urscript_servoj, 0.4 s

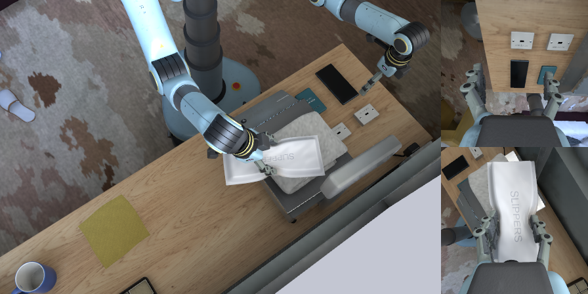R joints 55 9 72 38 -108 -49, 648 -204 255, 24 48 -85, 87 -49 -4, 62. L joints 53 0 60 0 -114 0, 614 241 145, -3 0 -100, 0 -100 0, 104. Torso joints 469. Camera 881 -519 1262, -30 21 -93, 57 82 0
servoj([0.9550, 0.1555, 1.2555, 0.6598, -1.8916, -0.8505]) # right
rq_move(104) # right
servoj([0.9330, -0.0013, 1.0551, -0.0055, -1.9892, -0.0015]) # left
rq_move(0) # left
set_torso([0.469])

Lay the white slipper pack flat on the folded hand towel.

servoj([1.0731, -0.0034, 0.9808, 0.6662, -1.8967, -1.2383]) # right
rq_move(111) # right
servoj([0.9324, -0.0014, 1.0564, -0.0048, -1.9901, -0.0012]) # left
